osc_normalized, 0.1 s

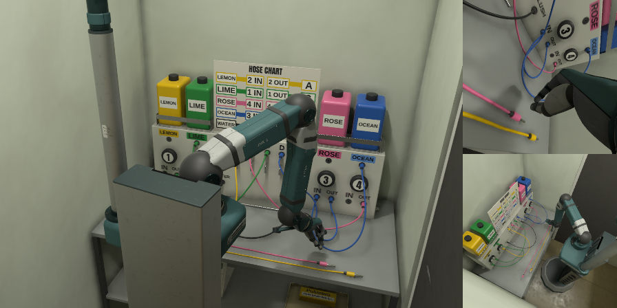R 467 -244 75, 7 -44 -90, 99 -5 11, 0, tips 15 38 124, 16 56 125, 6 44 74. Base. Camera -816 -519 1072, 80 39 -45, 45 -89 1

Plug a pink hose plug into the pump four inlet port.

[-0.031, -0.021, -0.047, -0.089, 0.024, 0.065, 1.00, 0.000, 0.000, 0.000, 0.000, 0.000, 0.000, 0.000, 0.000, 0.000, 0.000, 0.000, 0.000]
